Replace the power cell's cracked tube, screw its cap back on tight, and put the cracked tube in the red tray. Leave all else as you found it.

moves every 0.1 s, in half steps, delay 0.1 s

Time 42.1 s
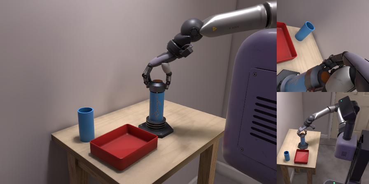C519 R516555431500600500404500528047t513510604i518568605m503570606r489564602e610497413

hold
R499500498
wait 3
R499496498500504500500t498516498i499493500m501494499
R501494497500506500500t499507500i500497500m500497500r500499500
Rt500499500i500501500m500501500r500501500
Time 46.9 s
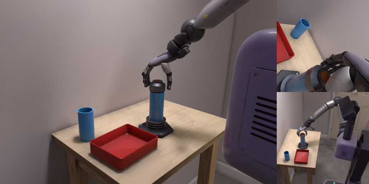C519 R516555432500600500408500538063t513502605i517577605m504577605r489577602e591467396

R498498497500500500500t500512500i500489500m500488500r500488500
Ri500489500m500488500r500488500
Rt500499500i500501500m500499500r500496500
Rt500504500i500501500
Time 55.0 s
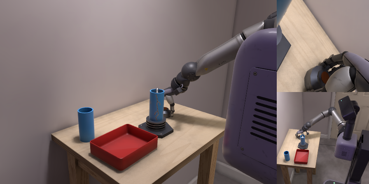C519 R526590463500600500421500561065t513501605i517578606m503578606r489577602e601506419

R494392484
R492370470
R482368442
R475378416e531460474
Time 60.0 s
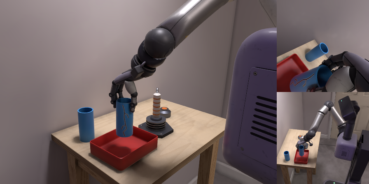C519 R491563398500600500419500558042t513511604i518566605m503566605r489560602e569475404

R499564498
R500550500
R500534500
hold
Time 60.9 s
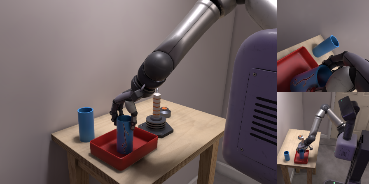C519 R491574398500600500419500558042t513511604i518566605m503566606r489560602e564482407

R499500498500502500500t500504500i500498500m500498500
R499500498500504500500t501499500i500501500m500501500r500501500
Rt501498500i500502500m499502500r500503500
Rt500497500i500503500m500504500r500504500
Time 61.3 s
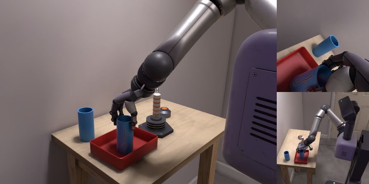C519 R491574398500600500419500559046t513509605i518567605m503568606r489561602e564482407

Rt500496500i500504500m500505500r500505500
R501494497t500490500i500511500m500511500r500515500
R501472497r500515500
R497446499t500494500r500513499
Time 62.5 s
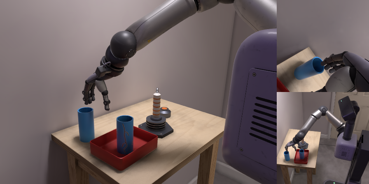C519 R466563411501600500419501559067t513499605i518579605m504579606r489580602e552484403

R451502524
hold
hold
hold
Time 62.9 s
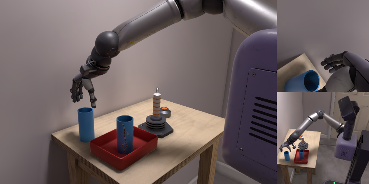C519 R460563415500600500419500559067t513499605i518579605m504579606r489580602e548488403

R502498499
R502504499
R500530500
R497556499
R497564499500498500500
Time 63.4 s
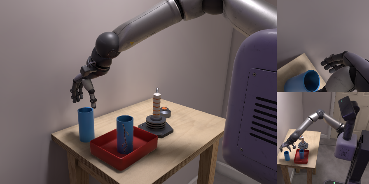C519 R460566415500600500419500559067t513499605i518579605m504579606r489580602e546490403

R499554498
R502530499
R502512499
hold
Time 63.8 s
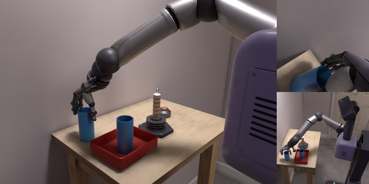C519 R460575415500600500419500558067t513499605i518579605m504579606r489580602e544493404

hold
Rt500503500i500495500m500497500r500495500
Rt500511500i500488500m500489500r500487500
Rt500511500i500488500m500489500r500487500
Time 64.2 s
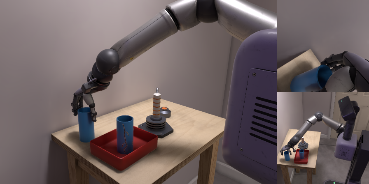C519 R460575415500600500419500558060t513502605i518574605m504576606r489575602e544493404

Rt500511500i500490500m500488500r500489500
Rt500508500m500495500
Rt500499500i500499500m500496499
Rt500504500i500498500m500499499r500496500
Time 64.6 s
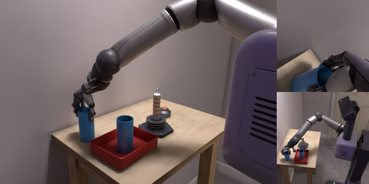C519 R460575415500600500419500558044t513510605i518566605m504567606r489565602e544493404

Rt500510499i500495499m500497499
R501494497t501515498i500492499
R501466497m500496499
R504430499t501515498i499490499m500493499r500497500
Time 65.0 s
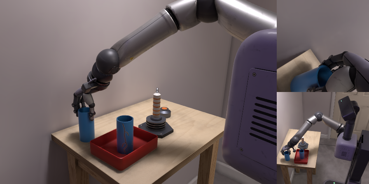C519 R460573415500600500419500558042t513512605i518565605m503567605r489562602e545493404

R518394505
R537374509500502500500
R564372517
R588382523
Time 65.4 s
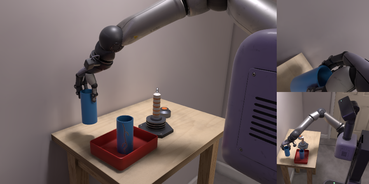C519 R465554417500600500419500559042t513511605i518565606m503566606r489560602e555483404

R608404531
R620420535499502498500
R629438538
R638450540
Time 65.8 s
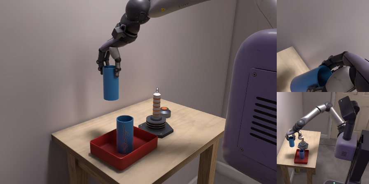C519 R484539423500600500420500560042t513511605i518565606m503566606r489560602e577477407

R641462540502502499500
R639472541
R623482535501502497500
R598492528499502498500
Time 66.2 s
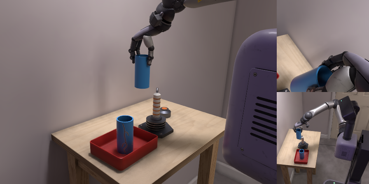C519 R508533430499600501420499560042t513511605i518565606m503566606r489560602e602482408

R559498516
hold
hold
hold
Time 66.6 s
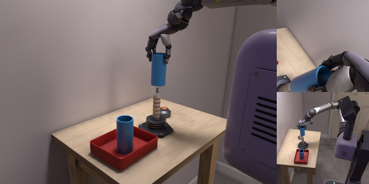C519 R516533432499600500421500561042t513511605i518565606m503566606r489560602e609485407

hold
hold
hold
R499524498t499515498
R496552498
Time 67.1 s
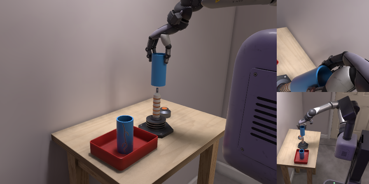C519 R516534432500600500421500561042t513511605i518565606m503566606r489560602e609485407

R496588498
R496606498
R498610497
R499600496
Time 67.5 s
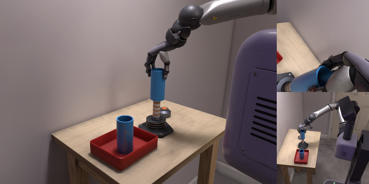C519 R515551432500600500421500561042t512511605i518564606m503566606r489560602e607489410

R499576496
R501552497
R499534498
R499524498
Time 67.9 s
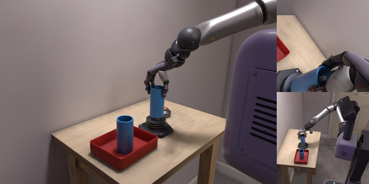C519 R516562432500600500421500561042t512511605i518564606m503566606r489560602e605491413

hold
hold
hold
R501500497500504500500t501511498i500493499m500496499
R499500498t500504500i500498500m500499500r500499500
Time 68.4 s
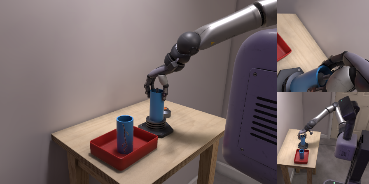C519 R515564432500600500421500561042t512511605i518564606m503566606r489560602e604492413

R499500498500504500500t500499500i500501500m500501500r500501500
Rt500498500i500502500m500502500r500503500
Rt500497500i500504500m500504500r500504500
R499494498t500496500i500504500m500504500r500505500
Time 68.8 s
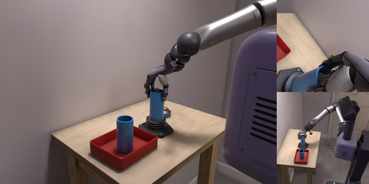C519 R515564432500600500422500562046t512509605i518566606m503568606r489562602e604492413

R499468498t500490500i500512500m500511500r500516500
R500438500i500512500m500511500r500516500
R505428514t501493500r500513500
R511440534
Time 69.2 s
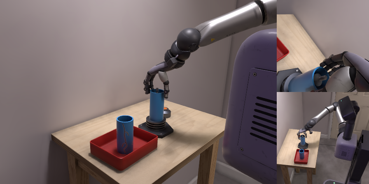C519 R516558432500600500422500562066t512500605i518578606m503578606r489577602e606489411

R523476569500498500500r501502500
R532512601500496500500
R538550617500496500500
R537576615502496499500
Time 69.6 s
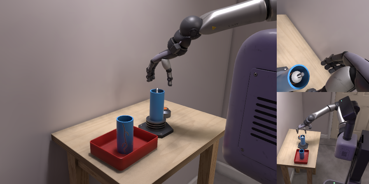C519 R520554445500600500421500561070t513498605i518580606m503580606r490580602e609494412

R530600595502496499500
R524612571
R515604543
R509584520
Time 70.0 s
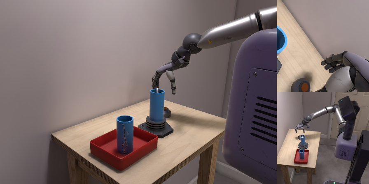C519 R525572461500600500420500560070t513498605i518580606m503580606r490580602e606501416

R502550506
R502524499
hold
hold
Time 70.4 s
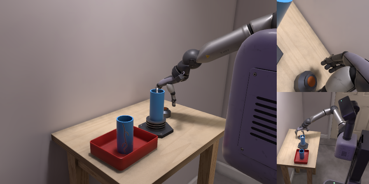C519 R526581463500600500420500560070t513498605i518580606m503580606r490580602e604503418

hold
R497526499
R498554501
R500566500
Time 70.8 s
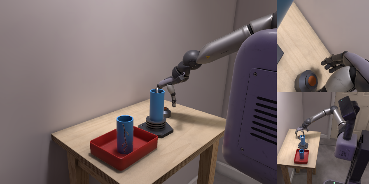C519 R526583463500600500420500560070t513498605i518580606m503580606r490580602e602505418

R500552500
R499528498
hold
hold
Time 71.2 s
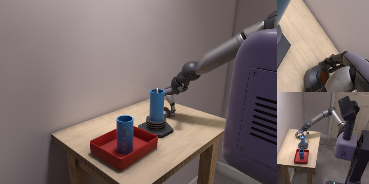C519 R526591463500600500420500560070t513498605i518580606m503580606r490580602e600507420

R501500497
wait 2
Rt500503500i500497500m500496500r500496500
Rt500511500i500489500m500489500r500489500
Rm500489500r500489500
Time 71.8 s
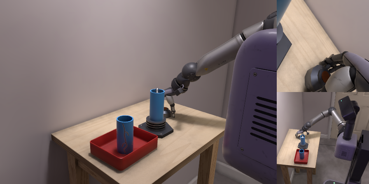C519 R526592463500600500420500560067t513499605i518578606m503579606r490578602e600507420

Rt500510500i500490500m500488500r500489500
Rt500510500i500491500m500495500r500495500
Rt500498500i500496500m500501500r500495500
Rt500505500i500499500m500498499
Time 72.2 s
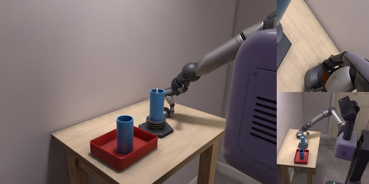C519 R526592463500600500420500560048t513508605i518568606m503569606r490567602e600507420

Rt500512499i499496499m500496499
R499492498t501519498i499493499m500494499
R498464497t501517498
R498430497500498500500t501518498i500490499m501492499r500497499
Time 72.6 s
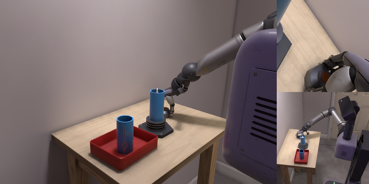C519 R526591463500600500420500560047t513509605i517568605m503569605r490565602e600506419

R495392489500496500500
R494370480500494500500
R490360463500490500500t500518497
R485362445500484500500
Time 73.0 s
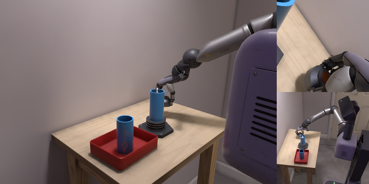C519 R525573461500600500419500558046t514509605i518567606m503568606r490564602e607500416

R477376424500476500500
R470392405500470500500
R466420388499464498500
R463450380499464498500
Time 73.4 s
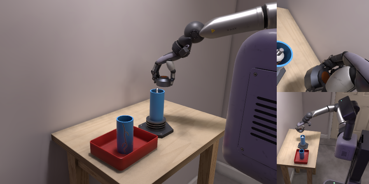C519 R521553448499600500411499546046t514509605i518567606m503568606r490564602e611495412

R471486399499468498500
R478514428500478500500
R489520462
hold
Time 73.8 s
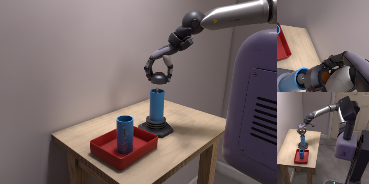C519 R517551433500600500405500530046t514509605i518567606m503568606r490564602e611494412

hold
R498500497
Rt499518497
hold
R496500498
